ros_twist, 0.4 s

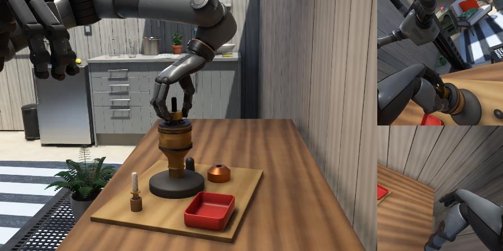R 506 10 351, 0 0 -100, 100 0 0, 96, tips 17 -13 122, 29 106 123, 6 107 125, -18 107 121. L 462 440 196, 0 0 -100, 64 77 0, 31, tips 17 -23 123, 26 -70 125, 6 -70 125, -14 -68 121. Base. Camera 914 -341 398, -45 85 -25, 89 46 -2

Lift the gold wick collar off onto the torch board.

right_twist: {linear: {x: 0.000, y: 0.000, z: 0.000}, angular: {x: 0.00, y: 0.00, z: 0.00}}
right_gripper: {position: 0.096}
right_thumb: {thumb_x: 0.000, thumb_y: 0.000, thumb_z: 0.000}
right_index: {index_x: 0.000, index_y: 0.000, index_z: 0.000}
right_middle: {middle_x: 0.000, middle_y: 0.000, middle_z: 0.000}
right_ring: {ring_x: 0.000, ring_y: 0.000, ring_z: 0.000}
left_twist: {linear: {x: 0.001, y: -0.001, z: 0.000}, angular: {x: 0.00, y: 0.00, z: 0.75}}
left_gripper: {position: 0.013}
left_thumb: {thumb_x: 0.004, thumb_y: -0.033, thumb_z: -0.013}
left_index: {index_x: 0.000, index_y: 0.009, index_z: -0.007}
left_middle: {middle_x: 0.000, middle_y: -0.003, middle_z: -0.005}
left_ring: {ring_x: -0.002, ring_y: -0.005, ring_z: 0.000}
cmd_vel: {linear: {x: 0.000, y: 0.000}, angular: {z: 0.002}}
